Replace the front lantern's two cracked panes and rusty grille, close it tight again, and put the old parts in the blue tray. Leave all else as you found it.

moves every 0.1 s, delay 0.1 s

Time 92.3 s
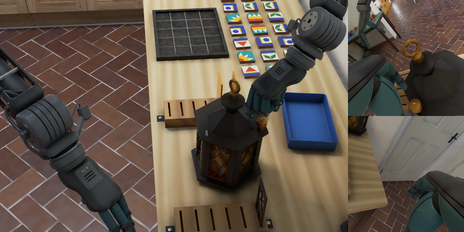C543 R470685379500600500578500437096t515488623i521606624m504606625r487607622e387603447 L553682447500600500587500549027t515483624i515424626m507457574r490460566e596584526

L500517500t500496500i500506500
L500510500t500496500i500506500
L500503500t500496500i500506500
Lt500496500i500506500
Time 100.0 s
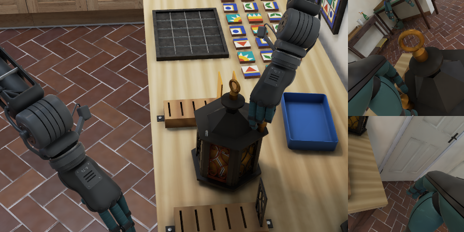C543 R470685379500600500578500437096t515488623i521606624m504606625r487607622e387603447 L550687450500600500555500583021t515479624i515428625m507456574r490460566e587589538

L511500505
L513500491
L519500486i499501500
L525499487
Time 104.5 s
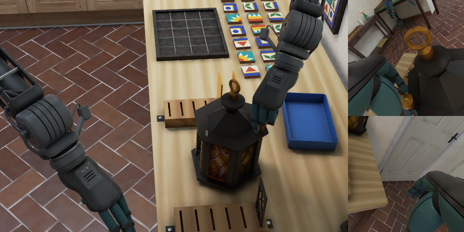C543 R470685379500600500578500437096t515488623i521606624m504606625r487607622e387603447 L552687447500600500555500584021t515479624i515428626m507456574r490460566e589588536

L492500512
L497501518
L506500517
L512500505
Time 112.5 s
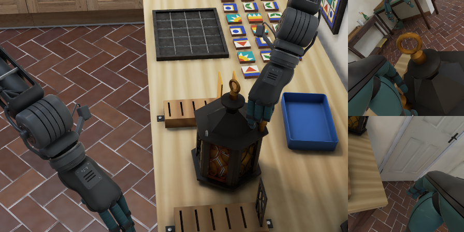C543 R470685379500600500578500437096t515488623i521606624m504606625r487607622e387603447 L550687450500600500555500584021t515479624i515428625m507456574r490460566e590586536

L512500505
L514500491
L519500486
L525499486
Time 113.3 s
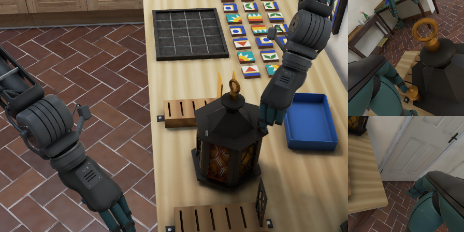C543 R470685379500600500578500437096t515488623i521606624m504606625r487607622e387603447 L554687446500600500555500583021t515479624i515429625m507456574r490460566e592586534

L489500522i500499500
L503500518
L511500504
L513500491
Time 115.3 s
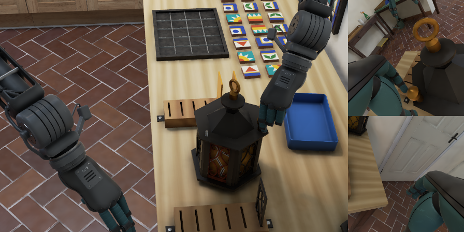C543 R470685379500600500578500437096t515488623i521606624m504606625r487607622e387603447 L556687445500600500555500583021t515479624i515428625m507456574r490460566e593584533

L491500506
hold
hold
hold
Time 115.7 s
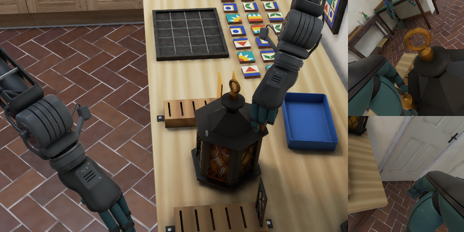C543 R470685379500600500578500437096t515488623i521606624m504606625r487607622e387603447 L552687447500600500555500584021t515479624i515428625m507456574r490460566e591586534

L495500505
L492500511
L497500517
L506499517
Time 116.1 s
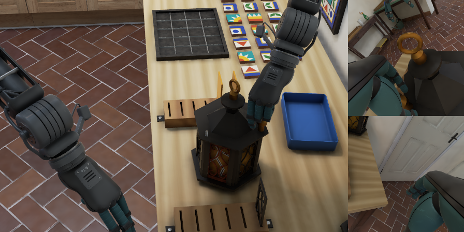C543 R470685379500600500578500437096t515488623i521606624m504606625r487607622e387603447 L550687450500600500555500584021t515479624i515428625m507456574r490460566e591586535

L511500504
L513500490
L519500486
L525499488
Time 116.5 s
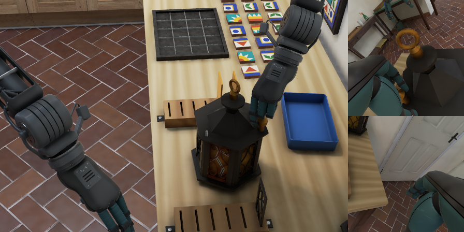C543 R469685379500600500578500437096t515488623i521606624m504606625r487607622e387603447 L555687450500600500555501583024t515479624i516422626m507456574r490460566e593583535

L513500488i499506499e505500489
L492500488i500506499
L478500497i500502500
L476500513i500500501
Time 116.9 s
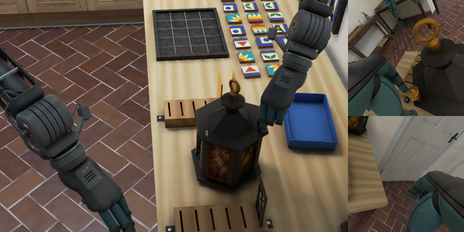C543 R470685379500600500578500437096t515488623i521606624m504606625r487607622e387603447 L554686446500600500555500584021t515479624i515429625m507456574r490460566e593584533

L488501522i500499500
L503500518
L511500504
L513500491
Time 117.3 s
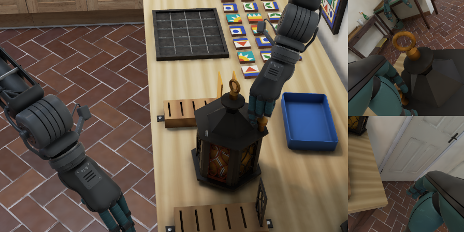C543 R470685379500600500578500437096t515488623i521606624m504606625r487607622e387603447 L552687453500600500555500584022t515479624i515427625m507456574r490460566e592583537

L519500486
L525499487i499502500
L512500488i499507499
L491500487i500504500
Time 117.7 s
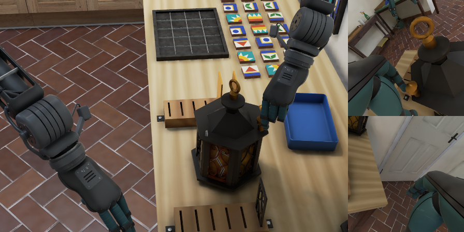C543 R470685379500600500578500437096t515488623i521606624m504606625r487607622e387603447 L559686448501600500555500584022t515479624i515427625m507456574r490460566e594581533

L482500492i500501500
L485500502
L492500505i500499500
L496500502
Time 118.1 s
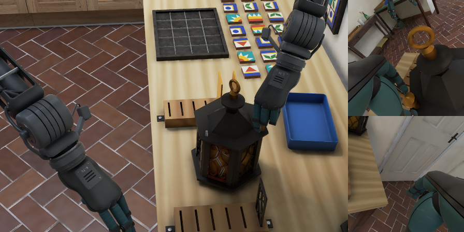C543 R470685379500600500578500437096t515488623i521606624m504606625r487607622e387603447 L553687447500600500555500584021t515479624i515428625m507456574r490460566e593585532

hold
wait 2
L501500500t500496500i500505500
L501501500500502501500
L501501500500511501500t500496500i500505500
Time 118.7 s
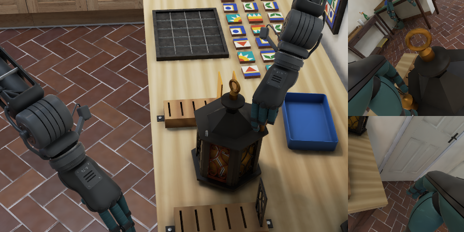C543 R470685379500600500578500437096t515488623i521606624m504606625r487607622e387603447 L552687447500600500555500583018t515477624i515430625m507456574r490460566e593585532

L500500499500521500500t500497500i500505500
L501499499501526499500t500497500i500505500
L500500500501525500500t500497500i500505500
L499500500500515500500t500499500i501506500
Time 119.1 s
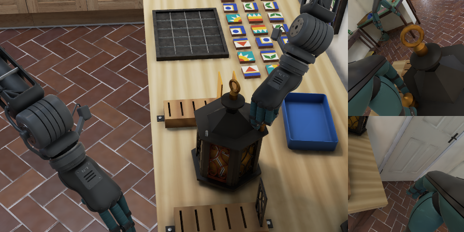C543 R470685379500600500578500437096t515488623i521606624m504606625r487607622e387603447 L553687447500600500575500567013t515474624i515435626m507456574r490460566e597583526

Lt500495499i501507498r500500499
L500500501500501500500t501487497i502512496m500500497r500500497
Lt502481494i503517493
L501499500500496500500m500500497r500500497
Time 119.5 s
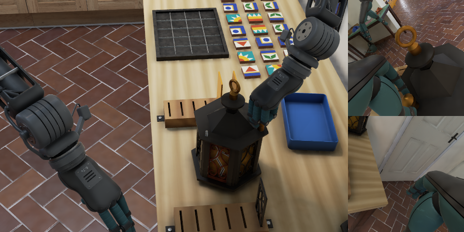C543 R470685379500600500578500437096t515488623i521606624m504606625r487607622e387603447 L553687447500600500583500556011t515473624i516438625m507456572r490460564e597583523

L500499500500492500500t502481494i503517494m500500497r500500497
L500499500500487500500m500500497
L500498500500483500500t502482495i502518494m500500497r500500497
L500498501500482500500
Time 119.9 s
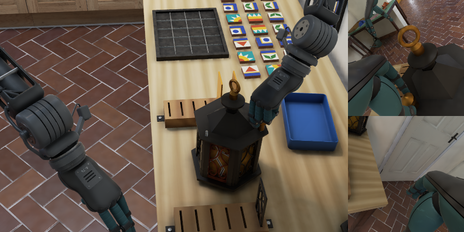C543 R470685379500600500578500437096t515488623i521606624m504606625r487607622e387603447 L553687447500600500576500565010t515472624i517437625m507456569r490460561e597583525

L500498500500481500500m500500497r500499497
L499499500500477501500
L499499500500473501500
L499500501500471500500m500499497r500499498
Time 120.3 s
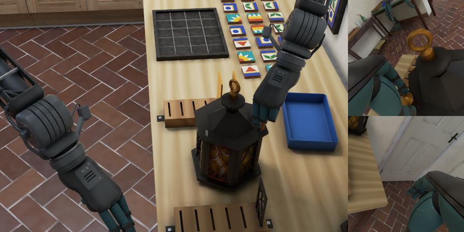C543 R470685379500600500578500437096t515488623i521606624m504606625r487607622e387603447 L553686447500600500553500585010t515472624i516438625m507456566r490459558e593584532

L500500500500469500500
L500500500500467500500e461522529
L500500500500466500500r500498499
L500500500499464499500
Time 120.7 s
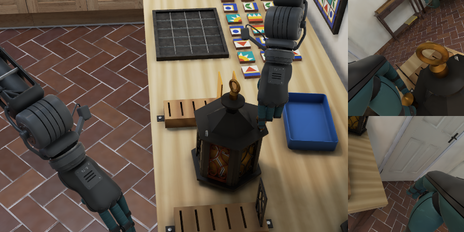C543 R470685379500600500578500437096t515488623i521606624m504606625r487607622e387603447 L552686447499600501511500599010t515472624i516437625m507455563r490458556e580592545

L500501501500465499500
L500501502500478500500
L501500501500492500500
hold
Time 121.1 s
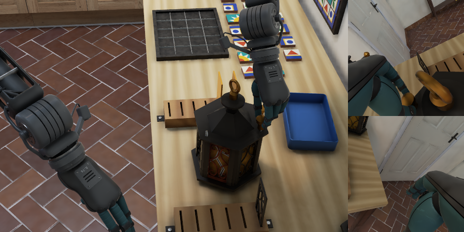C543 R470685379500600500578500437096t515488623i521606624m504606625r487607622e387603447 L553686447499600499466500594010t515471624i516437625m507455563r490456555e560601552

hold
L499496500
L500492501
L503489505500501500500
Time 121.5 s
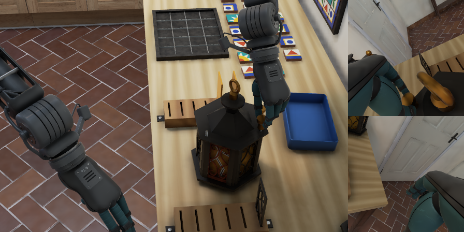C543 R470685379500600500578500437096t515488623i521606624m504606625r487607622e387603447 L553685447500600500466500594010t515471624i516437625m507455563r490456555e560601552

L508490511500503500500
L517495523500505500500
L524504533500506500500e526466514
L526515537500508500500
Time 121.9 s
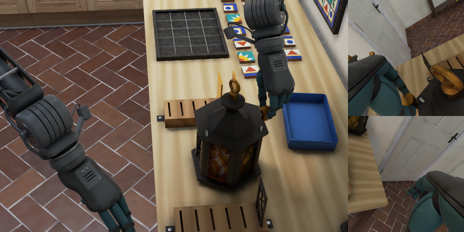C543 R470685379500600500578500437096t515488623i521606624m504606625r487607622e387603447 L556682452500600500470500595010t515471624i516437625m507455563r490456555e565594556

L525526535500509500500
L519538527500508500500
L513547519500508500500
L507551510500509500500
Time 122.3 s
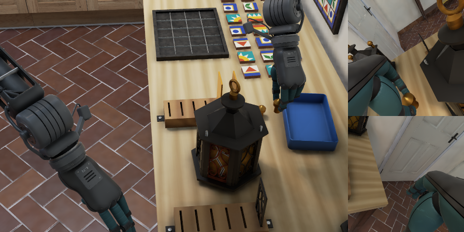C543 R470685379500600500578500437096t515488623i521606624m504606625r487607622e387603447 L567695468499600500483500599010t515472624i516437625m507455563r490456555e571588557

L504552505500509500500
L502551502500508500500
L500547500501507500500
L500536500501505499500
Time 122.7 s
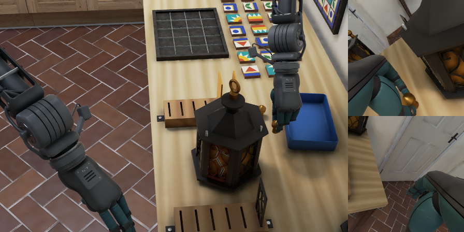C543 R470685379500600500578500437096t515488623i521606624m504606625r487607622e387603447 L569715470499600499494501600010t515471624i516437625m507455563r490456555e570597550

L500525500500503499500
L499517501500502500500t504482495
L500512500
L501506500
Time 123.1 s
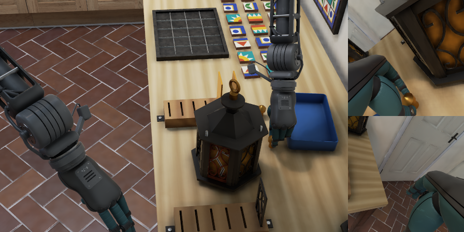C543 R470685379500600500578500437096t515488623i521606624m504606625r487607622e387603447 L568727470500600500500500600010t516472624i516437625m507455563r490456555e567604542

hold
hold
Lt500482495
hold
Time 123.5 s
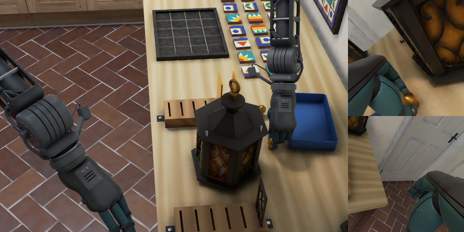C543 R470685379500600500578500437096t515488623i521606624m504606625r487607622e387603447 L569729470500600500500500600010t518471624i516437625m507455563r490456555e567605541

hold
L500502501t500491498i501510498
Lt501500500i500501500
Lt501502500i500498500
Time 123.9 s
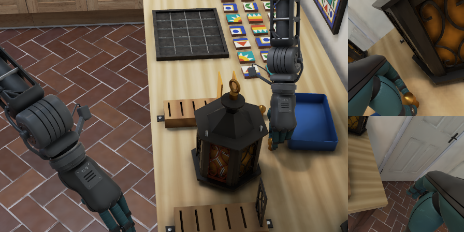C543 R470685379500600500578500437096t515488623i521606624m504606625r487607622e387603447 L569729470500600500500500600010t517471624i515437626m507455563r490456555e567605541

L500500501t501504500i500496500
L500494500t499510500i500489500m500500502r500501503
L501488500t498511500i500488500m500501507r500503506
L501485501t498507500i500492499m500501508r500503506
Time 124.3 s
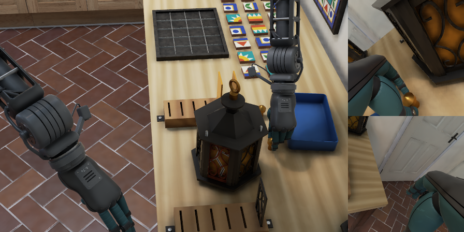C543 R470685379500600500578500437096t515488623i521606624m504606625r487607622e387603447 L569728470500600500500500600018t518476624i515432626m507455563r490457556e567604541

L500486500t499502500m499501507r500502506
L499492500t499500500m499500505r500501505
hold
L500500500m500500502r500500502
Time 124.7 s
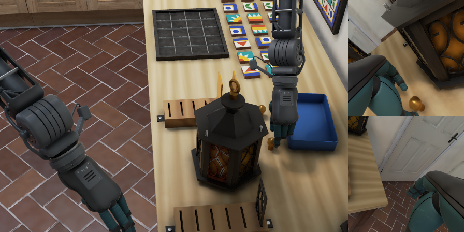C543 R470685379500600500578500437096t515488623i521606624m504606625r487607622e387603447 L569723470500600500500500600028t516483624i515424625m506457572r490460564e570601544

hold
hold
Lt500503500i500496501m500500504
Lt500511501i503486502m499495523
Lt500521500i505477500m499475542
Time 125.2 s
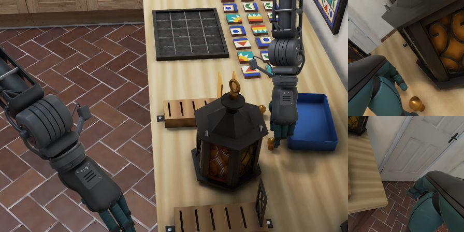C543 R470685379500600500578500437096t515488623i521606624m504606625r487607622e387603447 L569723470500600500500500600031t515485624i515421626m506457577r490460566e570601544

Lt500524498i506478498m500451543
Lt500518497i506485497m501449527
Lm501463508
Lt500504500i502497500m501480501
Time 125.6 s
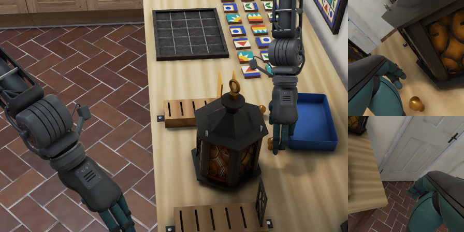C543 R470685379500600500578500437096t515488623i521606624m504606625r487607622e387603447 L569723470500600500500500600096t515511623i523395624m506403626r490460566e570601544

hold
hold
hold
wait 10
L500497494500501500500t500492501i500509501m500505499
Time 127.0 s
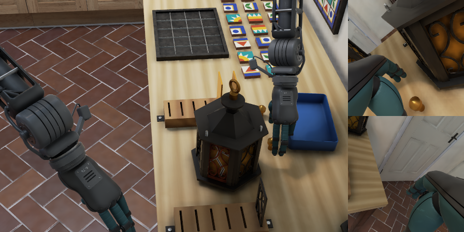C543 R470685379500600500578500437096t515488623i521606624m504606625r487607622e387603447 L569723470500600500500500600096t515512623i524394624m506393626r490460566e570601544

L501493487500503500500
L503487476500507500500m500504500
L504482467500509500500t500497500i500501500
L505477459500511500500t500499500m500504500
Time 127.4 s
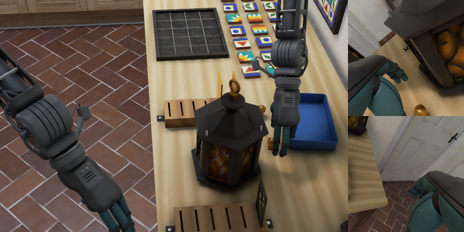C543 R470685379500600500578500437096t515488623i521606624m504606625r487607622e387603447 L570719462500600500507500600088t515504624i523403625m506398625r490460566e579598537

L505476457500512500500m500504500
L506475456500512500500
L504476456500512500500e531477451
L504474456500512500500e527474448
